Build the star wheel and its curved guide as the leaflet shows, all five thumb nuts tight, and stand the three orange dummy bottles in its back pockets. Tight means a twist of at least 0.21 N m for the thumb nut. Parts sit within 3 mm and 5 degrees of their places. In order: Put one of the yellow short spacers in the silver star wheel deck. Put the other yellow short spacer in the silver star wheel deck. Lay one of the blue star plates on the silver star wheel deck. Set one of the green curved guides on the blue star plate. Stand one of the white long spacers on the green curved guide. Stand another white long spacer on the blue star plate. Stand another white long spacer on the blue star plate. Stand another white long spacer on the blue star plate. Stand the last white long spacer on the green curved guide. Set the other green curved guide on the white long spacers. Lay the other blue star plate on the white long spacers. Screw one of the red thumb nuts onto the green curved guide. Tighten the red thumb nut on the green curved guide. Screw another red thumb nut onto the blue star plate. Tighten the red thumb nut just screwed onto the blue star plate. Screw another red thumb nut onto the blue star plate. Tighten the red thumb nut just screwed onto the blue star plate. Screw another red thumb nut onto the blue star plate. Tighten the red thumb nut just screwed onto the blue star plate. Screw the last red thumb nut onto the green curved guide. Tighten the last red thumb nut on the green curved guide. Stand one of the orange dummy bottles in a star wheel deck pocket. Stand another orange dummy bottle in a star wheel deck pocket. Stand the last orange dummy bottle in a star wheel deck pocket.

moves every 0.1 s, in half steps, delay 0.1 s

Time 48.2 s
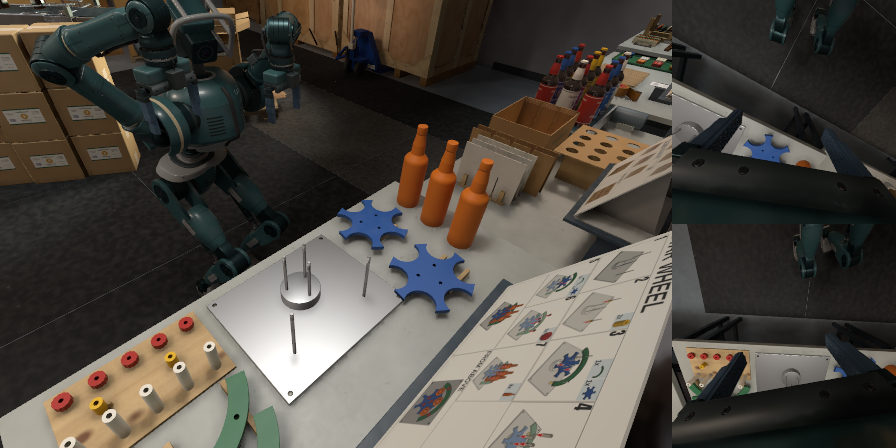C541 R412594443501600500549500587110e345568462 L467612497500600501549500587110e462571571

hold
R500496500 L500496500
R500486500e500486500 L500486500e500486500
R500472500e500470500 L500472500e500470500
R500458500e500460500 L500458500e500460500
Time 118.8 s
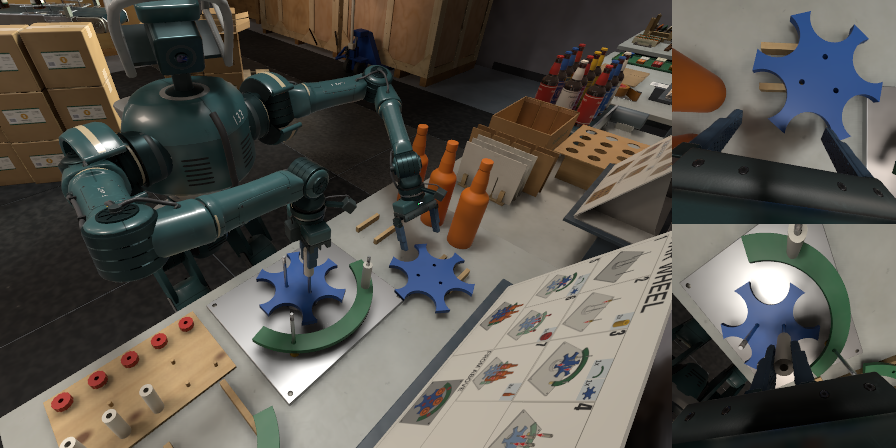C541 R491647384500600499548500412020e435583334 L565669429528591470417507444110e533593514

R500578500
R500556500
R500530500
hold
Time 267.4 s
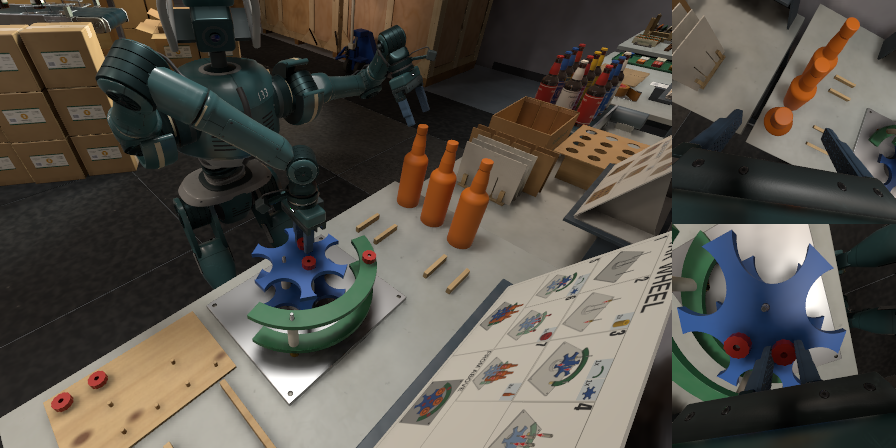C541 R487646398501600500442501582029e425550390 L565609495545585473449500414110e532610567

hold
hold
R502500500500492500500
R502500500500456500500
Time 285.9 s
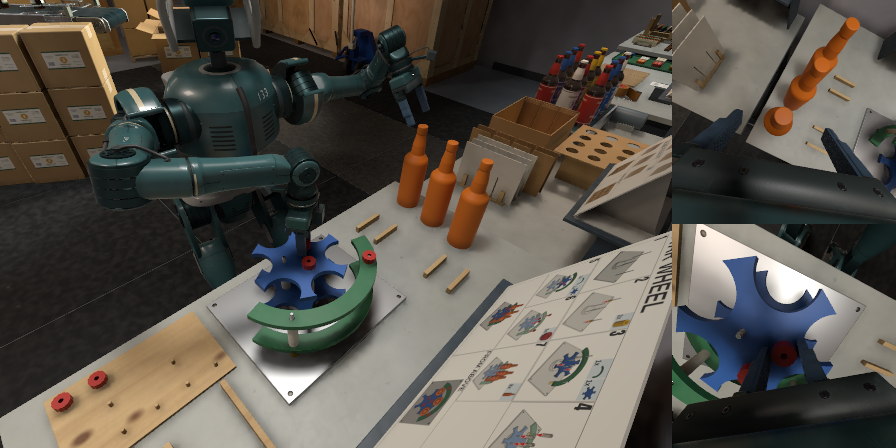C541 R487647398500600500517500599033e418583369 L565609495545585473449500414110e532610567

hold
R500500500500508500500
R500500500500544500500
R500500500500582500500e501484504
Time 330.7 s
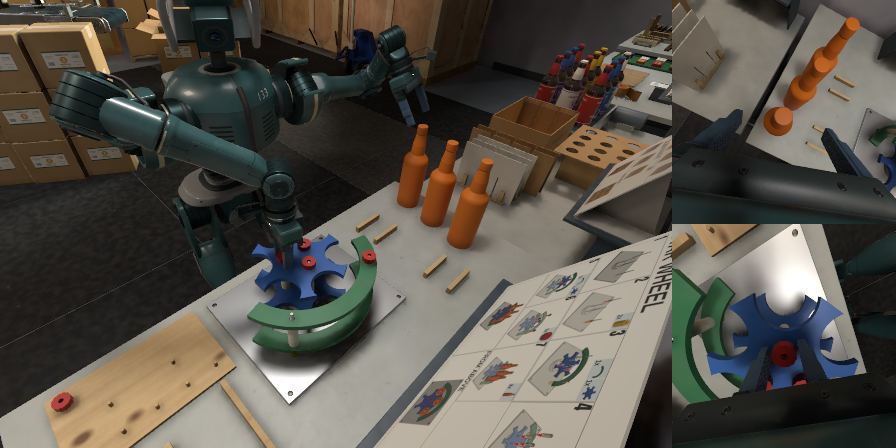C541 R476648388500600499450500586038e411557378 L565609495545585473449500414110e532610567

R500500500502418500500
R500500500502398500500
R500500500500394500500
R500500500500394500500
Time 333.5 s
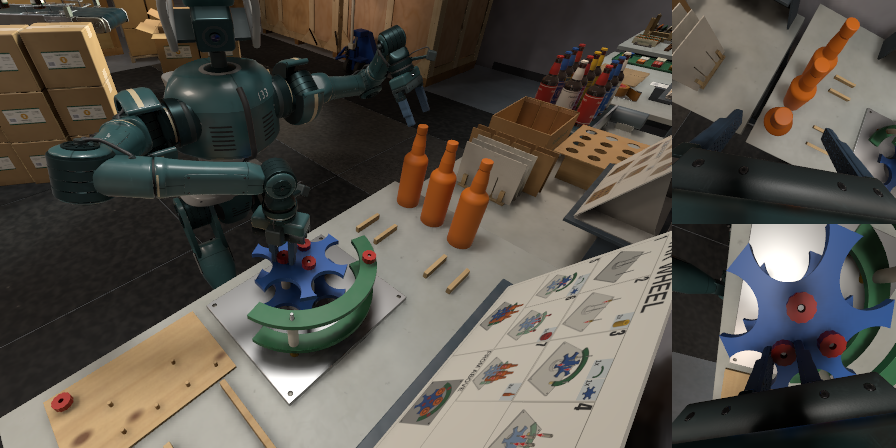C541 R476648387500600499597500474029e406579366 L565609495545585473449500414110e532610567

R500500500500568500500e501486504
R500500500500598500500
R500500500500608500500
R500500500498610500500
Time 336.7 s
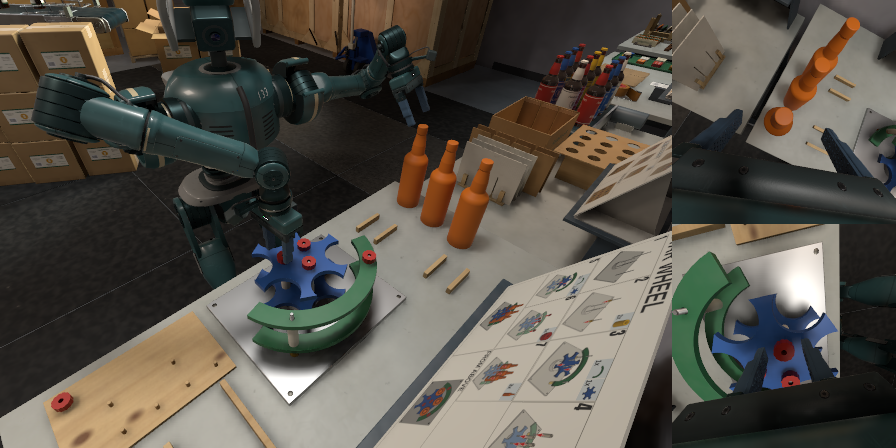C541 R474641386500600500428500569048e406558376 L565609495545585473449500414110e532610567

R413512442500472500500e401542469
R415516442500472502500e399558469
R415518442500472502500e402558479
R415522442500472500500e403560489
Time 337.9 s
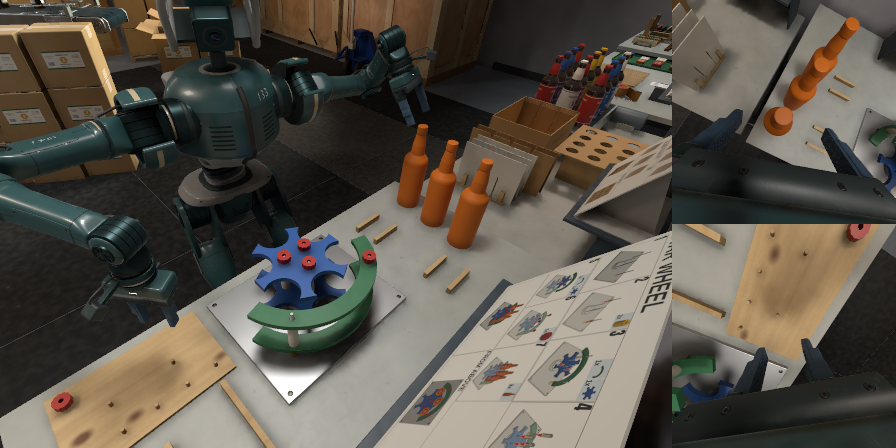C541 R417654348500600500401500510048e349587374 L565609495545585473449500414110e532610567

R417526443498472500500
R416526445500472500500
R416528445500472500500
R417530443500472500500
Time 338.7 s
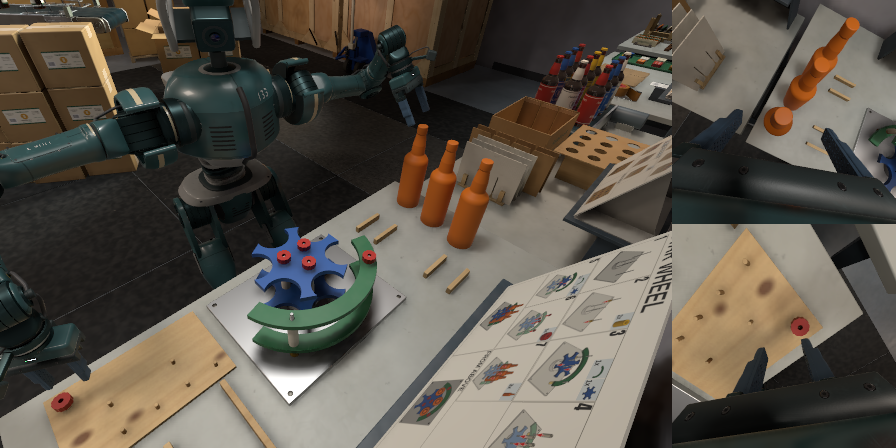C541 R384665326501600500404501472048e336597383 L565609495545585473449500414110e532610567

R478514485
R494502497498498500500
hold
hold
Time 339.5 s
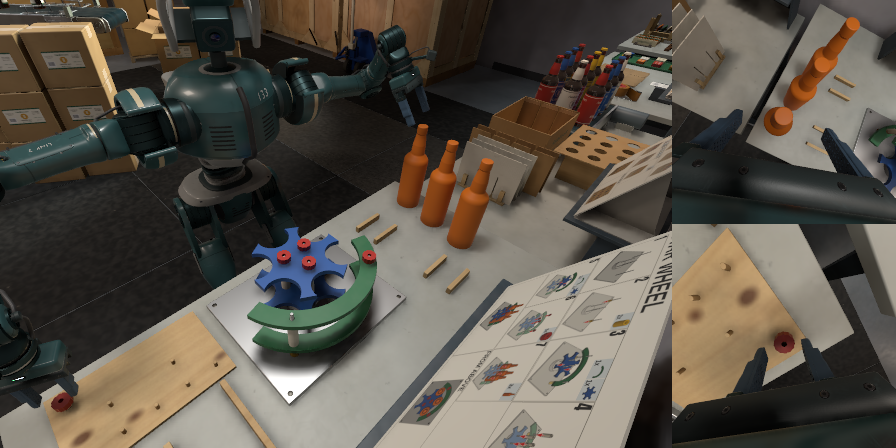C541 R377674321500600499407500464048e337597382 L565609495545585473449500414110e532610567

R500534500
R500524500
R500512500
hold
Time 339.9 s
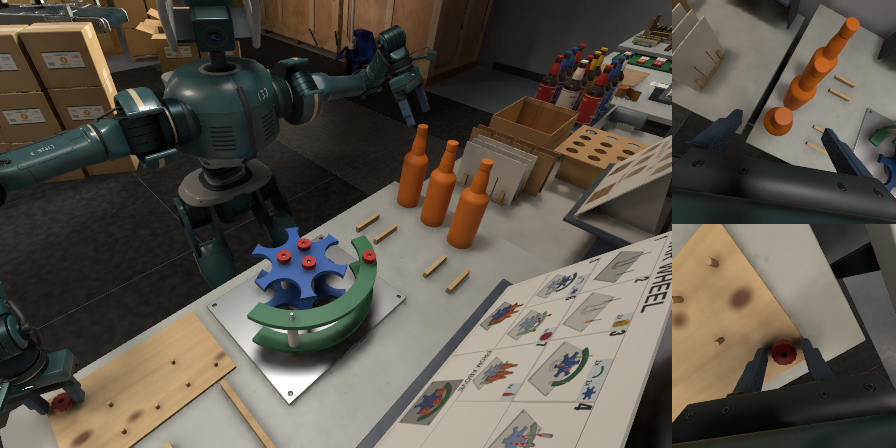C541 R377680321500600499407500464048e339598381 L565609495545585473449500414110e532610567

hold
R500500500500500500460
R500500500500500500460
R500500500500500500460
R500500500500500500462
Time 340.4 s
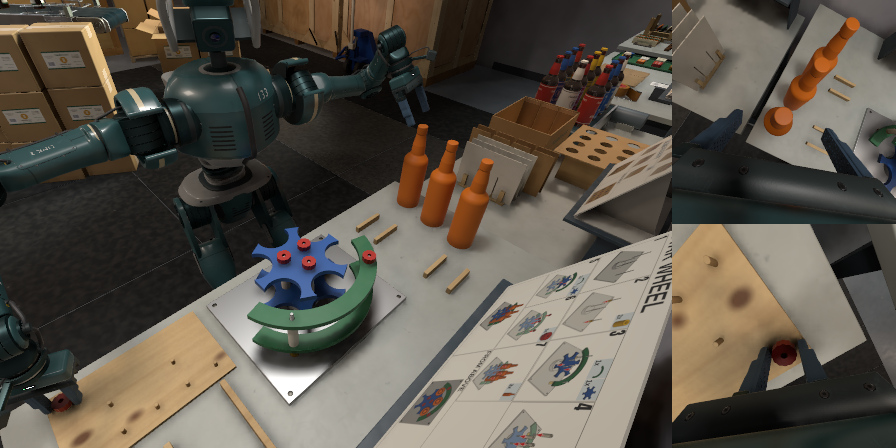C541 R377680321500600499407500464033e339598381 L565609495545585473449500414110e532610567

hold
hold
R502494500500498500500
R506472501500490500500
R516450504500478500500
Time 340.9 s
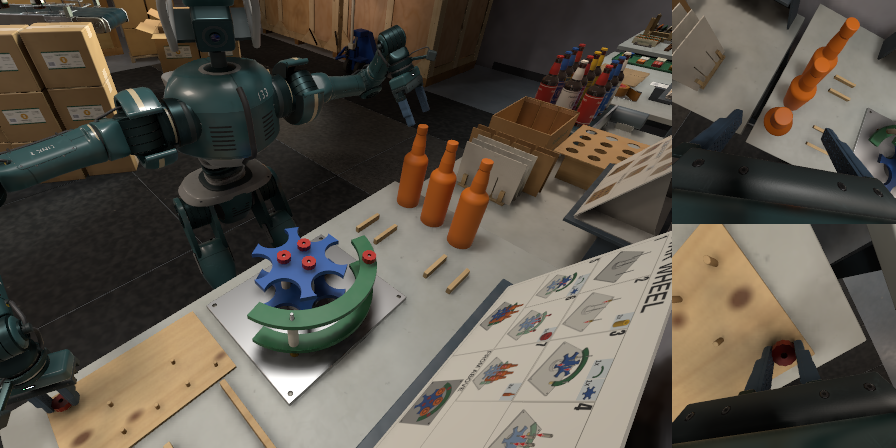C541 R377680321500600499407500463029e339598381 L565609495545585473449500414110e532610567

R539446511500454500500
R564454518502430500500
R578462520502418502500
R580466521500418500500
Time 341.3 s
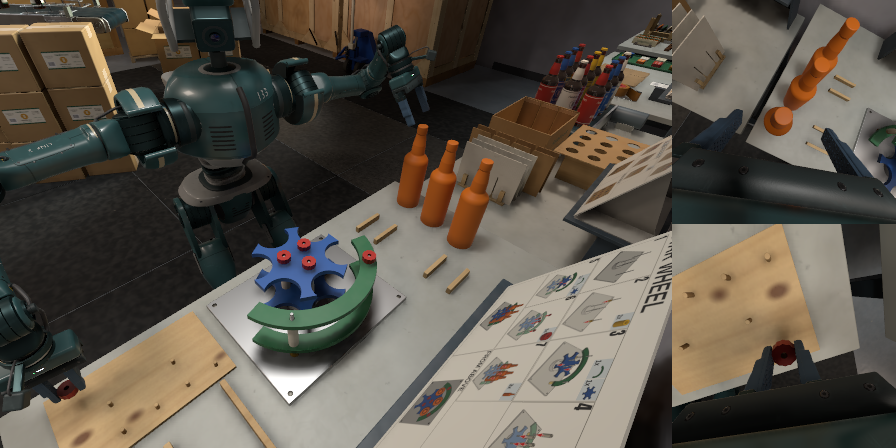C541 R383671323501600499419500441029e339597381 L565609495545585473449500414110e532610567

R580468522500418500500
R580468522500418500500
R582470523500416500500e540480475
R582470523502416498500e546476474
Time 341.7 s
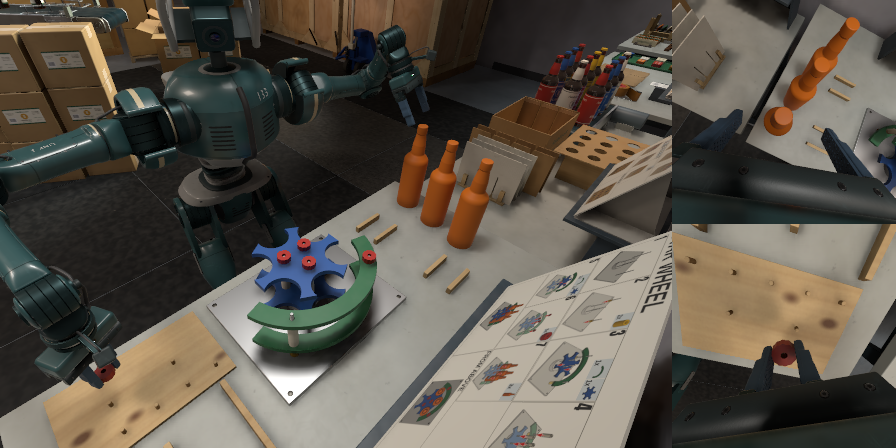C541 R403662328500600499476499403029e346594376 L565609495545585473449500414110e532610567

R582470523502418498500e550476474
R582472521500418500500
R582472521500418500500
R582474523500418500500
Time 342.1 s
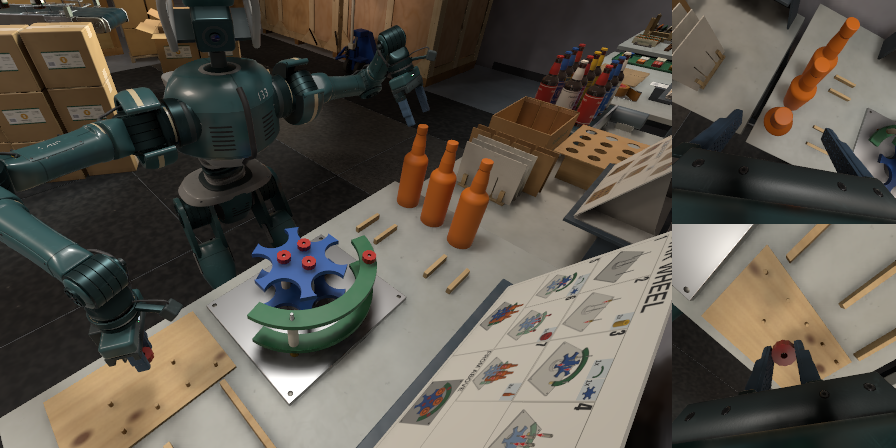C541 R421656333500600500537500407029e356589370 L565609495545585473449500414110e532610567

R582474523500416498500
R582474523500416500500
R582474523502418500500e569482485
R582474523502418500500e570478489
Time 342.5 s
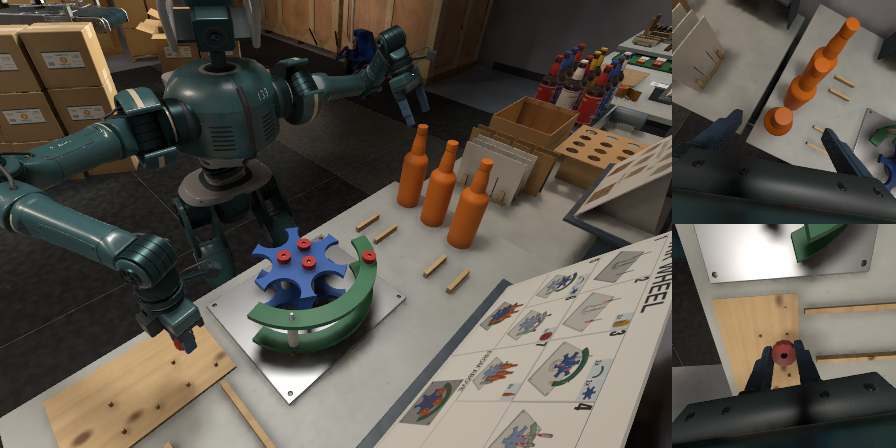C541 R438650338500600500585500447029e369586366 L565609495545585473449500414110e532610567

R582476521500418498500
R584476521500416498500
R584478523500416500500
R584478523500416500500
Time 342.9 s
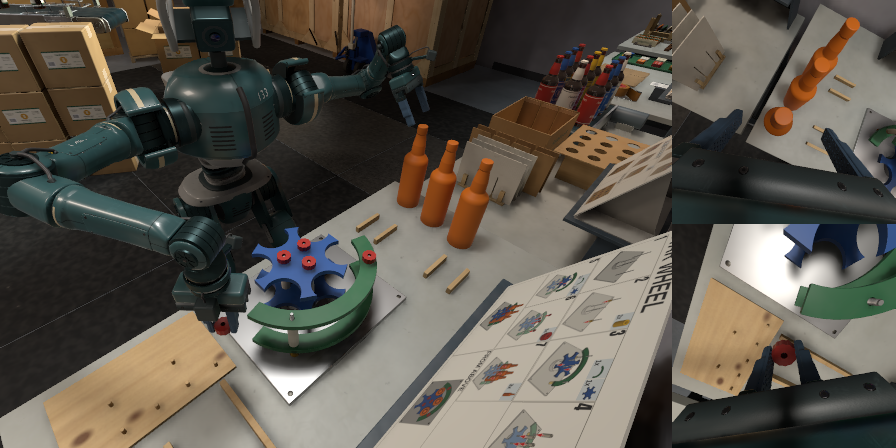C541 R456645342500600501600500506029e385583364 L565609495545585473449500414110e532610567

R582478523500418500500
R582480523500418498500
R580488522498420498500
R572494519498428500500e573498516
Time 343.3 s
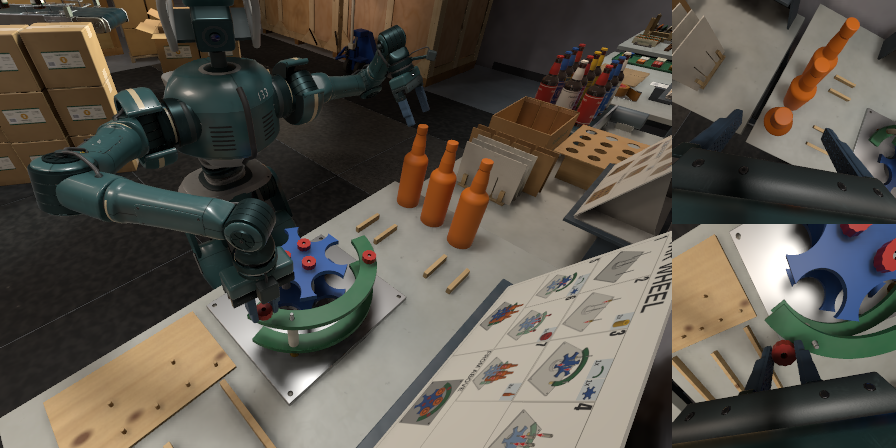C541 R472640347500600501582500557029e401583365 L565609495545585473449500414110e532610567

R545496512500456500500
R516498504500484500500
hold
hold
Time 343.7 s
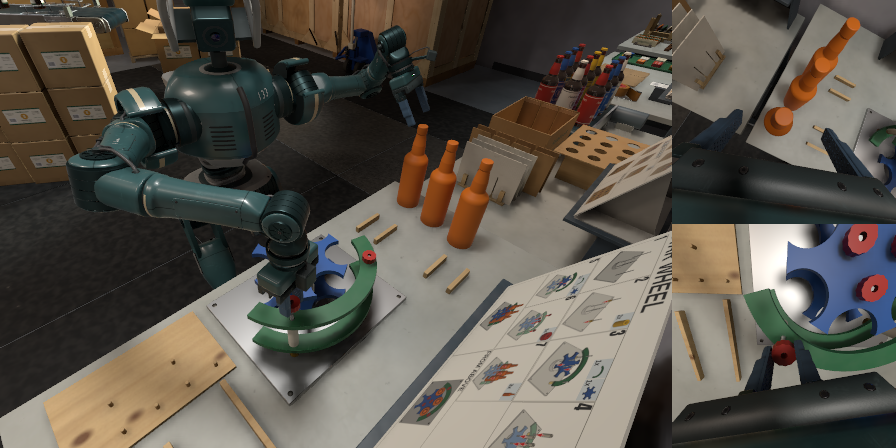C541 R484639350500600500552500586029e411583367 L565609495545585473449500414110e532610567

R500510500
R498520500
R498520498
R500514498
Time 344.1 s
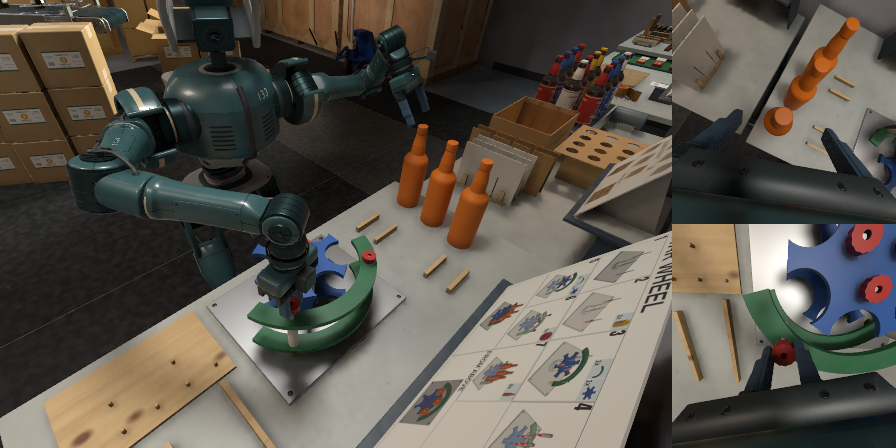C541 R484641350499600500552500586029e411584367 L565609495545585473449500414110e532610567

R500514500
R500516502
R500514500
R500512500
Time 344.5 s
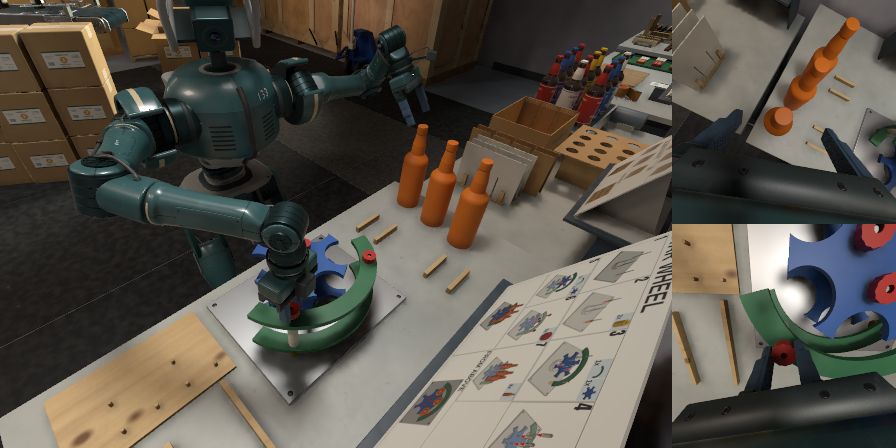C541 R484645350500600500552500586029e411585366 L565609495545585473449500414110e532610567

R500508500
hold
hold
R500502500500544500500
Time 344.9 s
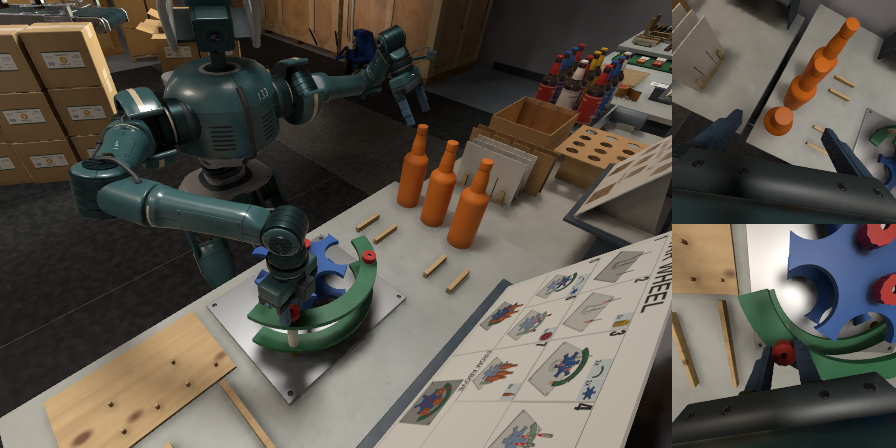C541 R484646350500600500552500585029e411586366 L565609495545585473449500414110e532610567

R500502500500590500500
R500504500498608500500
R500504500498610500500e502488502
R500504500500610500500
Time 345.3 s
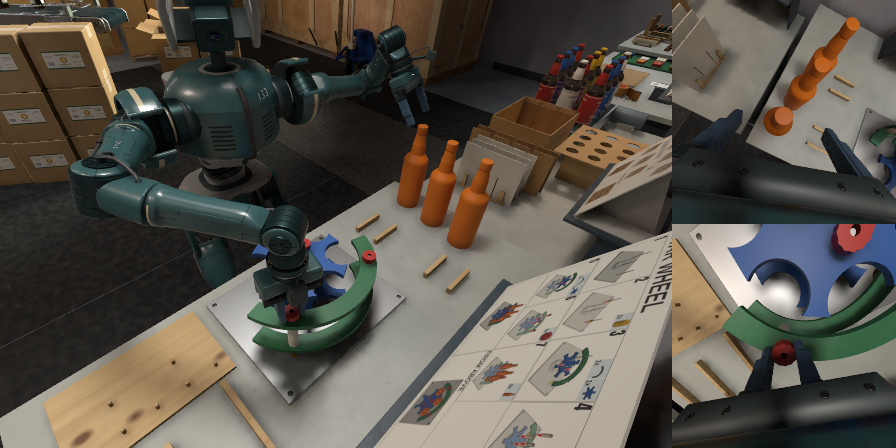C541 R484646350500600500588500548029e411585366 L565609495545585473449500414110e532610567

R500504500500610500500
R500504500498610502500
R500504500500610502500
R500504500500610502500e503488504
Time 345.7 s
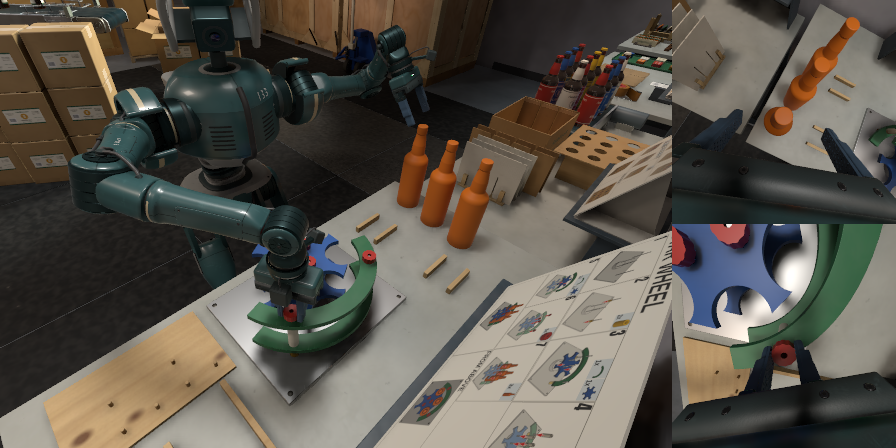C541 R484646350500600500591500459029e411583367 L565609495545585473449500414110e532610567

R500504500500610502500
R498504500500610502500
R498504500500610502500
R498504500500610502500
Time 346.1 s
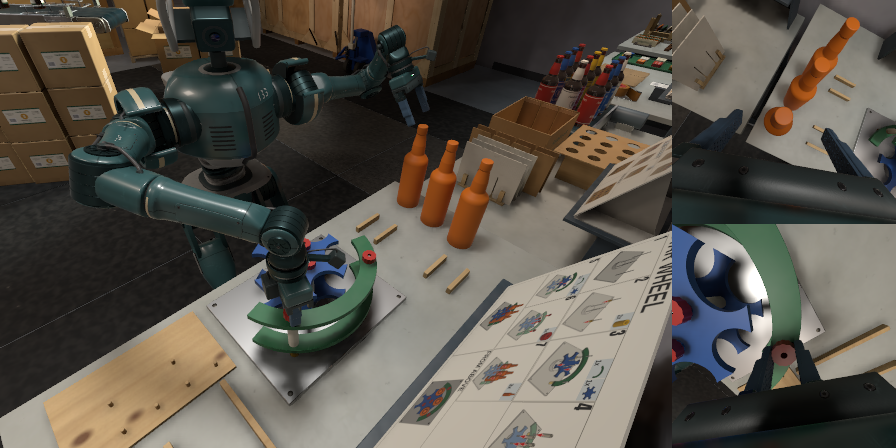C541 R484646350500600500542500409029e412581367 L565609495545585473449500414110e532610567

R498504500500610502500e505486505
R498504500500610502500
R498504500500610502500
R498504500500610502500
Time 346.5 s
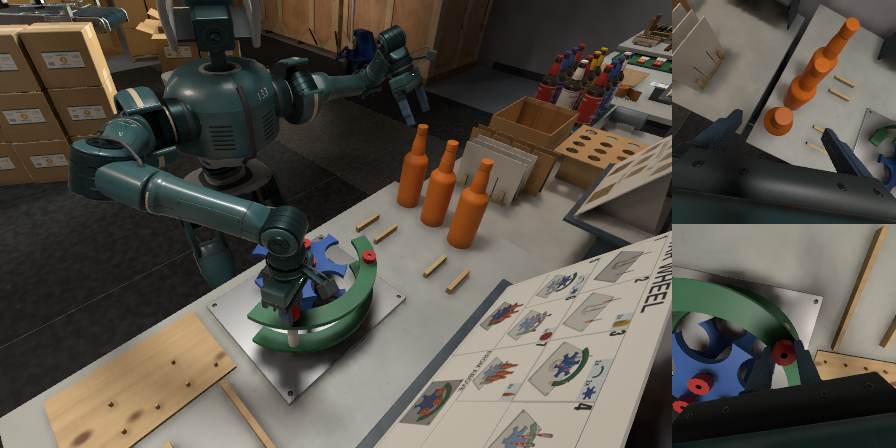C541 R484646350501600500453500412029e412579368 L565609495545585473449500414110e532610567

R498504500500610502500
R498504502500610502500e509484507
R498504502500610502500
R500504502500610502500
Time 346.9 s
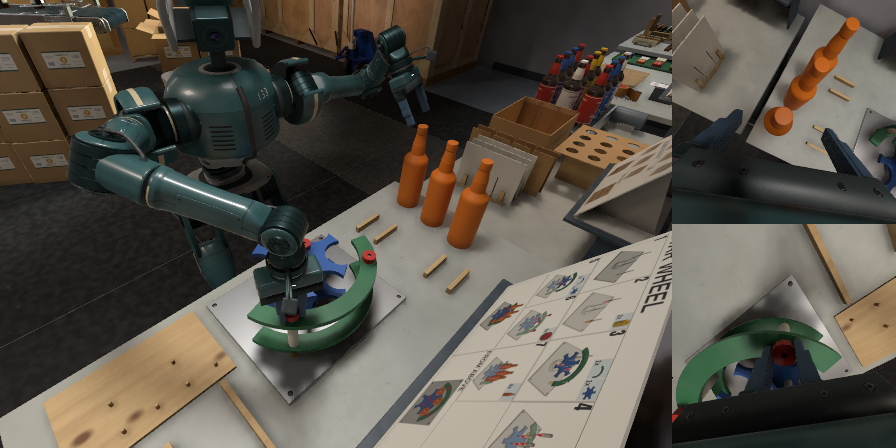C541 R484646350501600500403501474029e413576369 L565609495545585473449500414110e532610567

R500504502502610502500
R500504502502610502500
R500504502500610502500e504498503
R500504502500610502500
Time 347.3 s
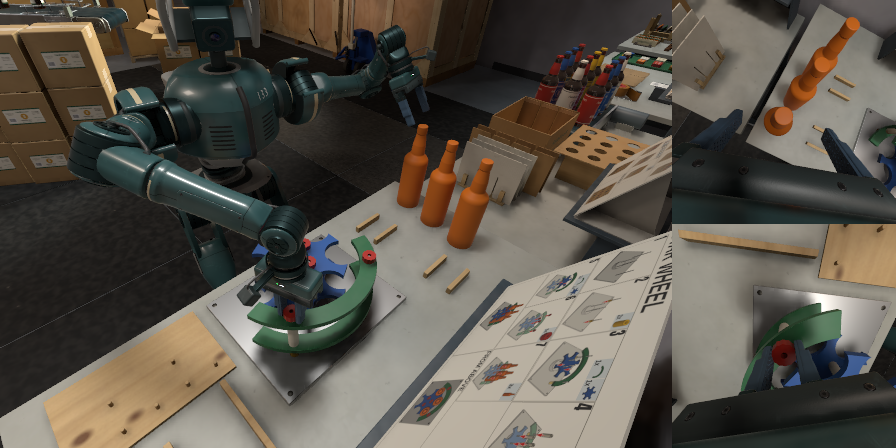C541 R484646350500600499415501553029e414573371 L565609495545585473449500414110e532610567

R500504502502610502500
R500504500500610502500
R500504500500602502500
R500504500500564500500
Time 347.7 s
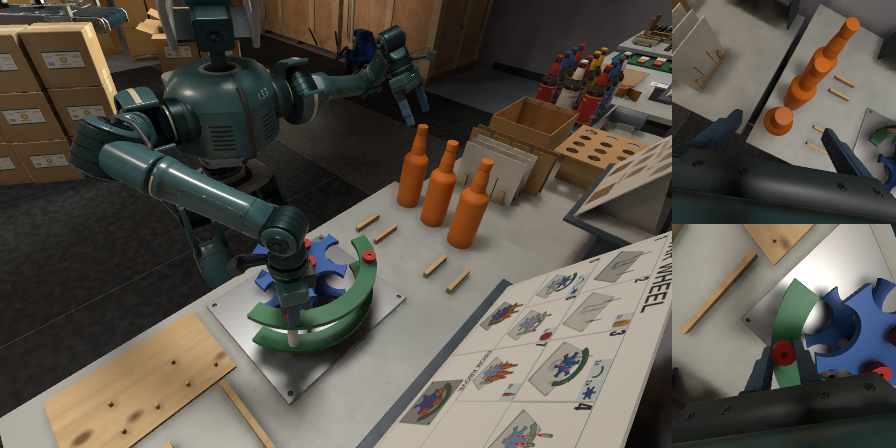C541 R484646350500600500480500598029e415571371 L565609495545585473449500414110e532610567

R500504500500524500500
hold
hold
R500504500502498500510
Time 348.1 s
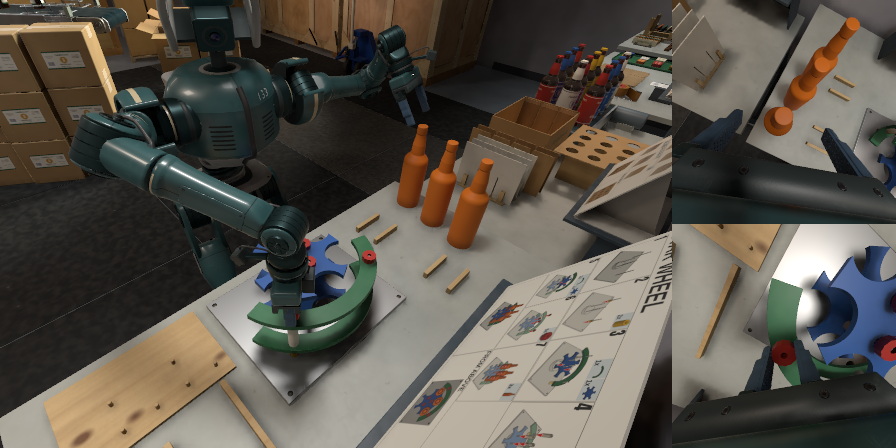C541 R484646350500600500500500600029e416570372 L565609495545585473449500414110e532610567

R500504500502498500509
hold
hold
R500498500498492500500
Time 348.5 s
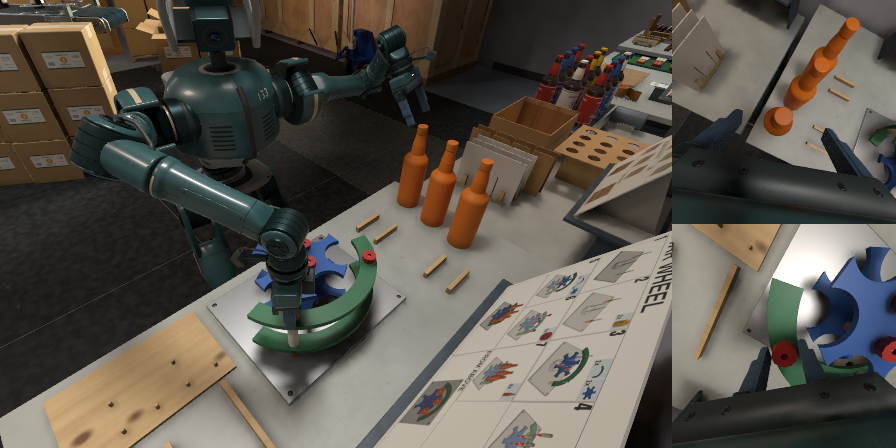C541 R484647350500600500499500600038e416571372 L565609495545585473449500414110e532610567

R500500500500456500500
R500500500500418500500
R500500500500398500500
R500500500500394500500
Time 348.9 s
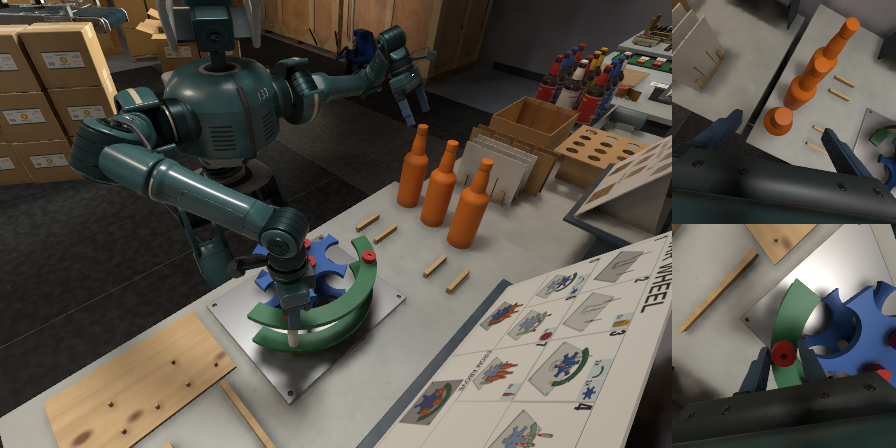C541 R484647350500600500469500595038e415572371 L565609495545585473449500414110e532610567

R500500500500396500500e497510496
R500500500500396500500
R502500500500394500500
R500500500502394500500
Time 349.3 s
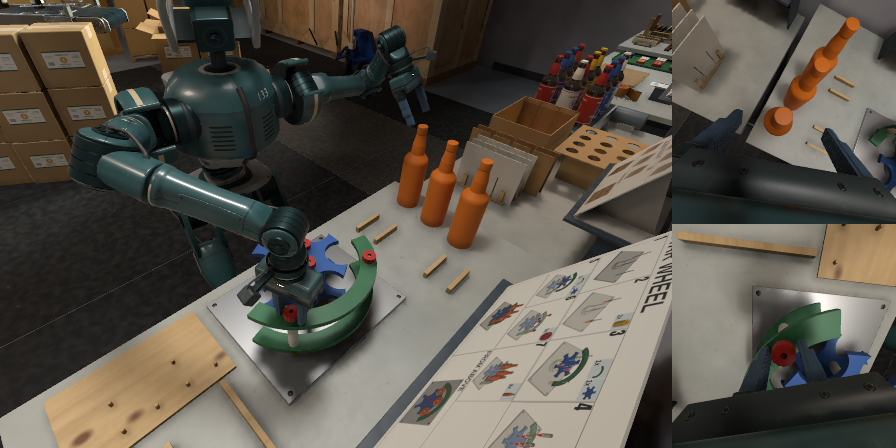C541 R484646350500600500407500536038e414575370 L565609495545585473449500414110e532611567

R500500500502394500500
R500500500500394500500
R500500500500396500500
R500500500500396500500e496506497
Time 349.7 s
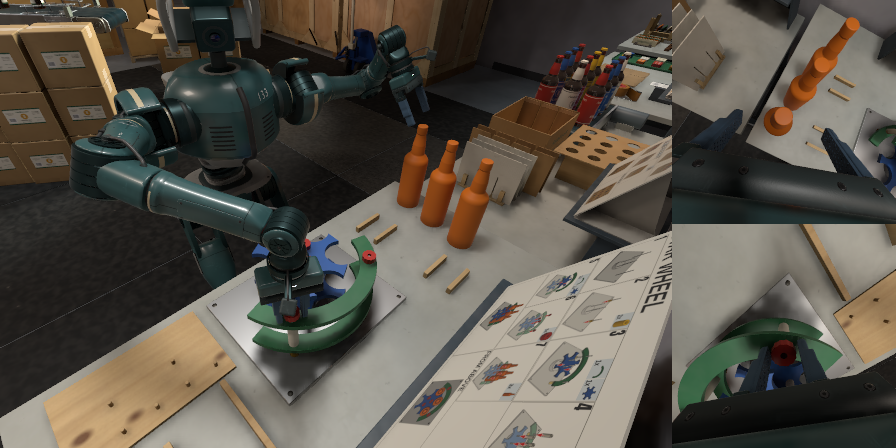C541 R484646350499600500405499468038e413578369 L565609495545585473449500414110e532610567

R500500500502394498500
R500500500502394498500
R500502500500394500500
R500500500500394500500
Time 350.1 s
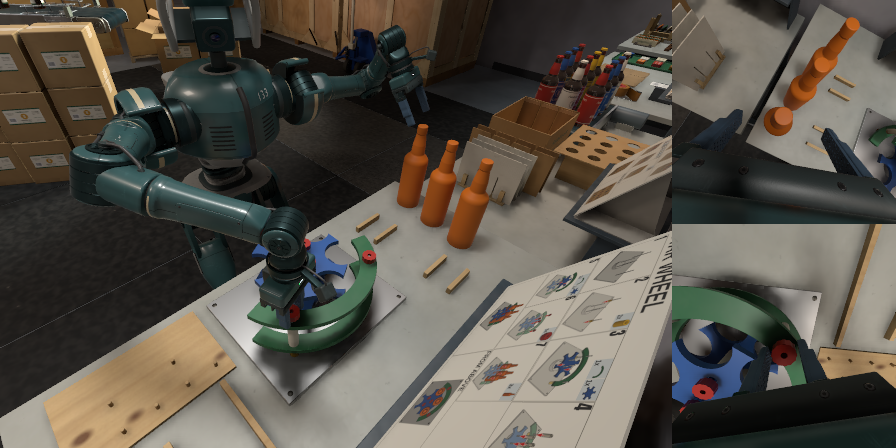C541 R484647350500600500464500407038e412580368 L565609495545585473449500414110e532610567

R500500500500394500500
R500500500500396500500e500506498
R500500500500396500500
R500500500502394500500
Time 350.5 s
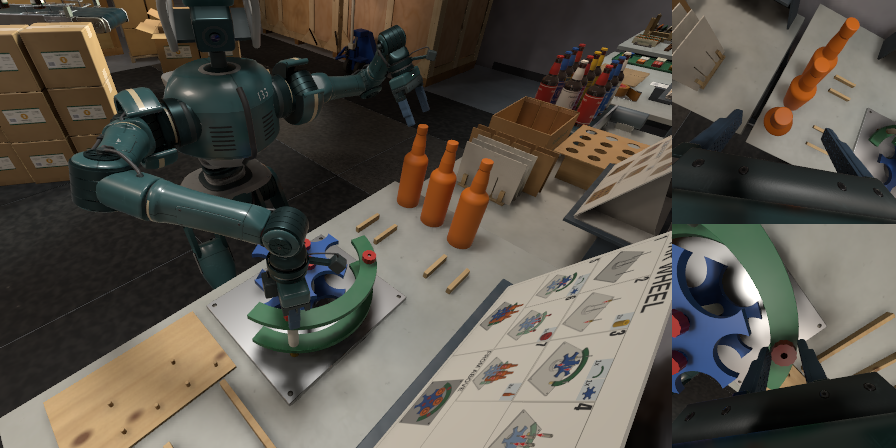C541 R484647350500600500531500405038e412583367 L565609495545585473449500414110e532610567

R500500500502394500500
R500500500500394500500
R500500500500394500500e498502500
R500500500502396500500
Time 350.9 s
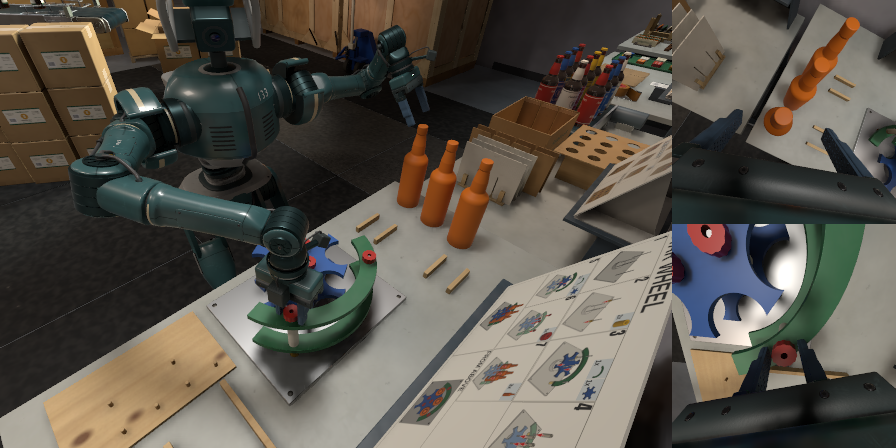C541 R484647350500600500589500455038e411585366 L565609495545585473449500414110e532610567

R502500500502396500500
R500502500500394500500
R500500500500394500500
R500500500502402500500
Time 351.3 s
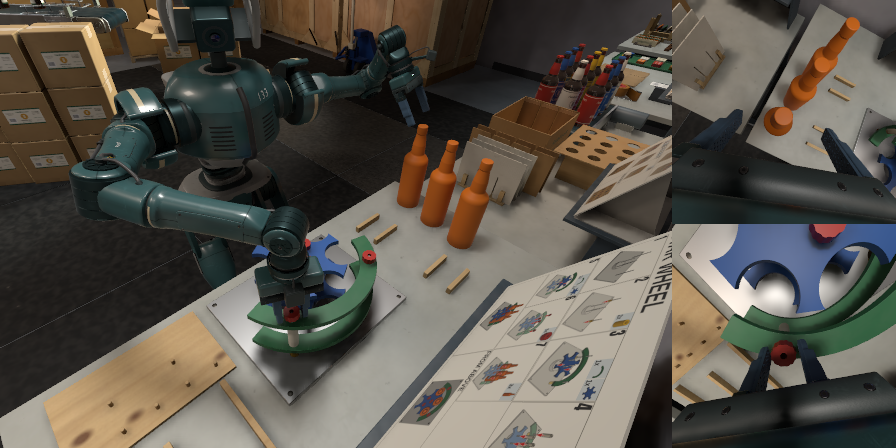C541 R484647350500600500591501541038e411586366 L565609495545585473449500414110e532611567

R500500498500438500500
R500500500500478500500
hold
R500500500
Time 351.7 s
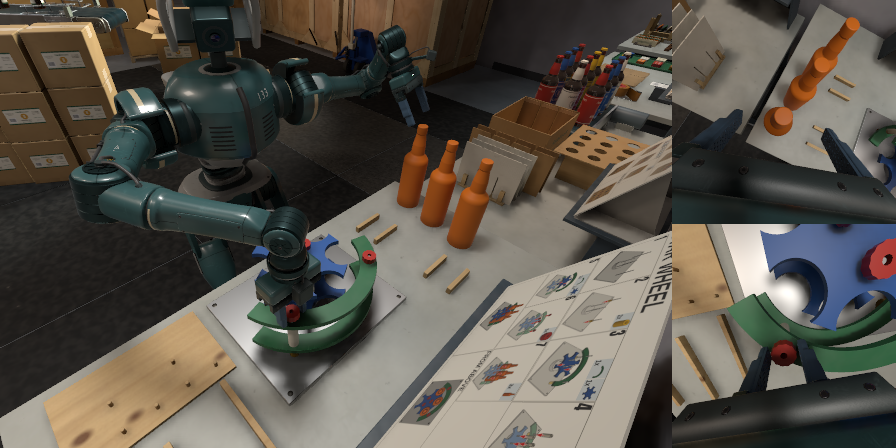C541 R484647350500600500570500571038e411587366 L565609495545585473449500414110e532611567

R500500500500500500462
hold
hold
R500500500
R500500500500508500500
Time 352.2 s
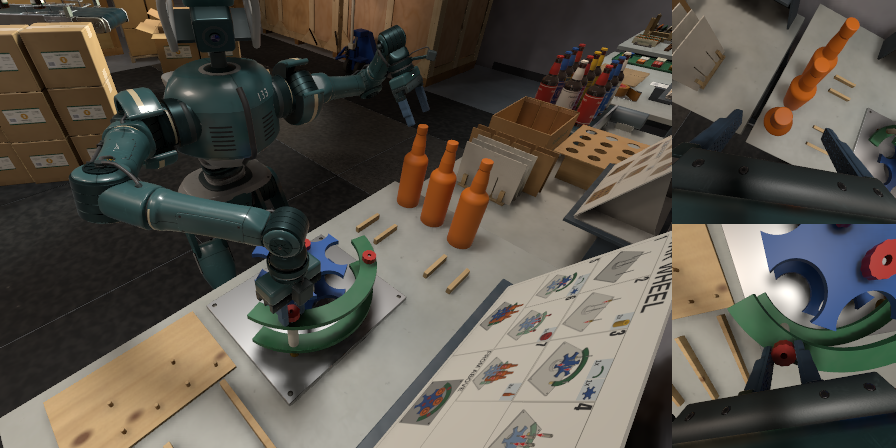C541 R484647350500600500570500571029e411587366 L565609495545585473449500414110e532611567

R500500500500544500500e500490502
R500500500500582500500
R500500500498602500500
R500500500498606500500
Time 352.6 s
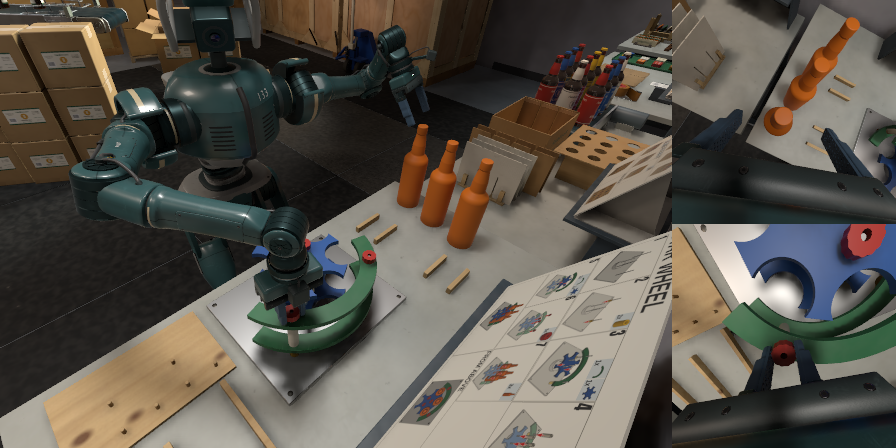C541 R484647350500600500589500546029e411586366 L565609495545585473449500414110e532610567

R500500500500606500500
R500500500498604500500
R500500500498606502500e504490503
R500500500500606500500
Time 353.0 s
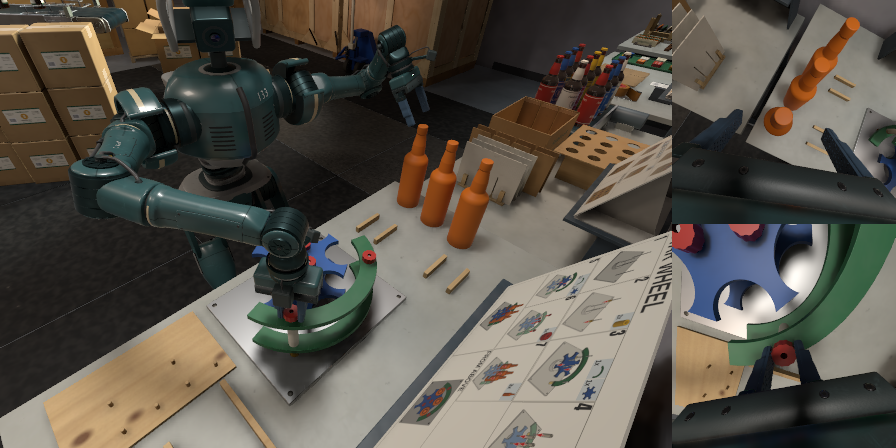C541 R484647350500600500595500470029e411585366 L565609495545585473449500414110e532611567

R500500500500606500500
R500500500500606502500e503486504
R500500500498606502500
R500500500500606502500
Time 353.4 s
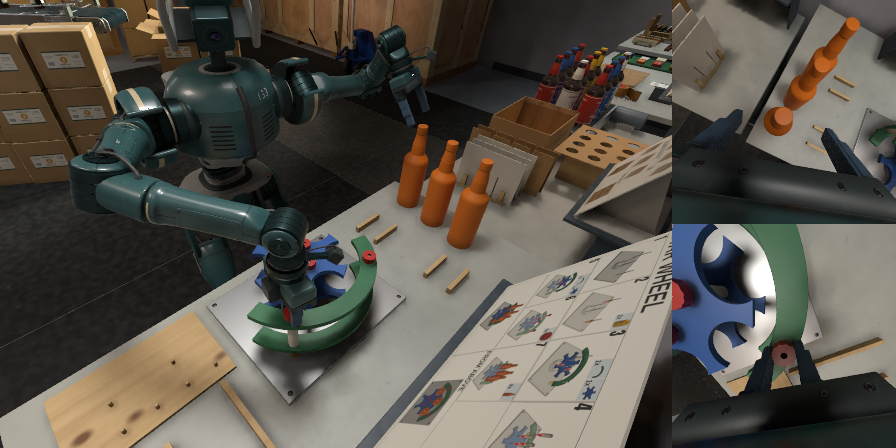C541 R484647350500600500554500416029e412583367 L565609495545585473449500414110e532610567

R500500500500604502500
R500500500500604502500
R500500500500606502500
R500500500500606502500e505484507
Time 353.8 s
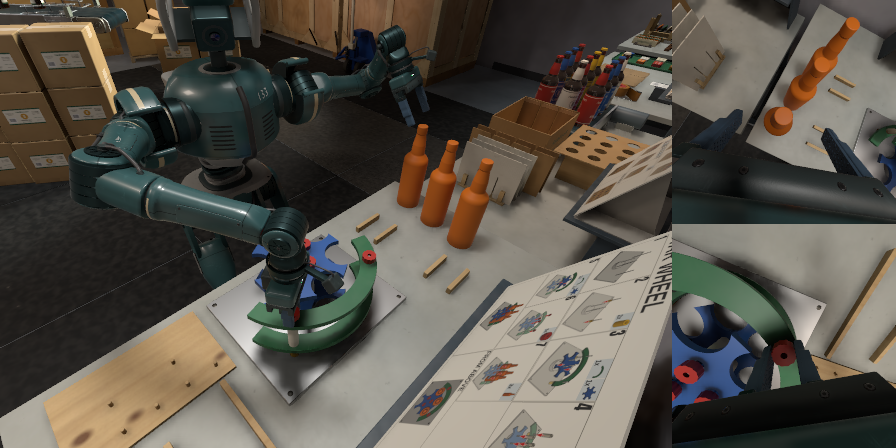C541 R484647350500600500470500405029e412581367 L565609495545585473449500414110e532610567

R500500500500606502500
R500500500500606502500
R500500500500606502500
R500500500500604502500
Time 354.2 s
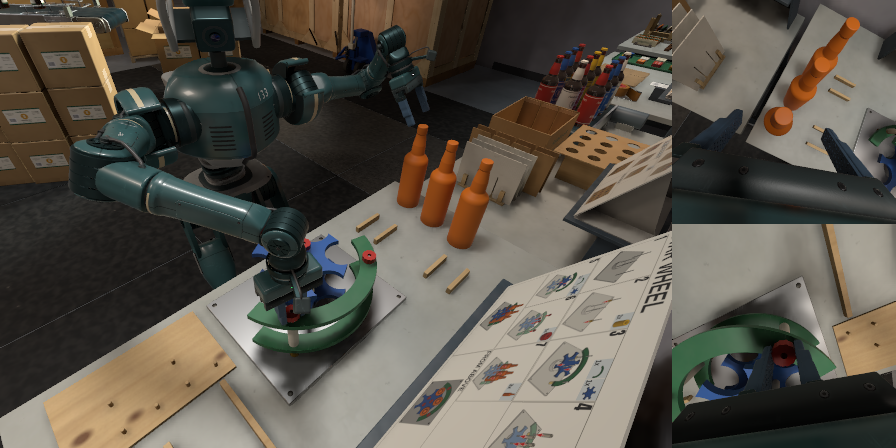C541 R484647350500600500416500445029e413578368 L565609495545585473449500414110e532610567

R500500500500606502500
R500500500500606502500
R500500500500606502500e509482509
R500500500500606502500
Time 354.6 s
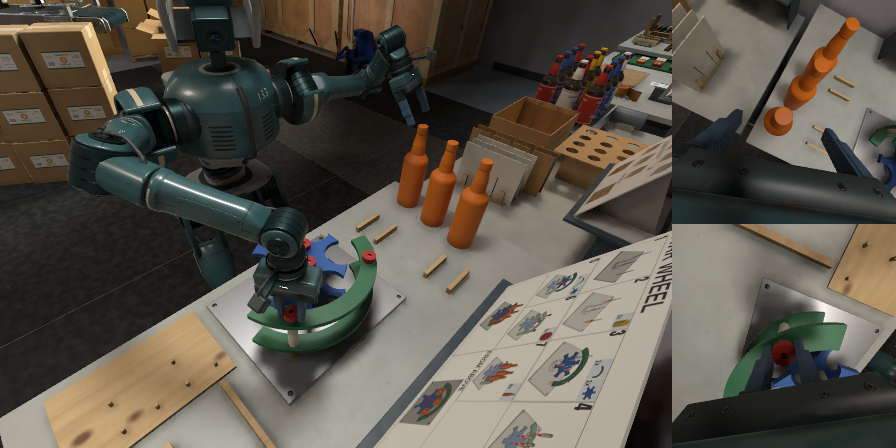C541 R484647350501600500405501530029e413576369 L565609495545585473449500414110e532610567

R500500500500606502500
R500500500500604502500
R498500500500604502500
R498502500500598502500
